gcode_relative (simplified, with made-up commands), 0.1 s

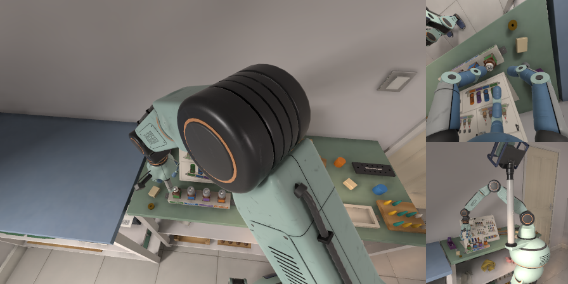R 336 414 940, 2 0 -100, 85 53 1, 43, tips 0 -30 146, 25 15 146, -25 15 146. Base. Camera 44 218 1562, 62 7 -78, 11 -99 0

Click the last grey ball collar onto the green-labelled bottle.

G91 G1 X14.2 Y13.0 Z-11.2 A-0.2 B0.1 C-2.6 S42.7
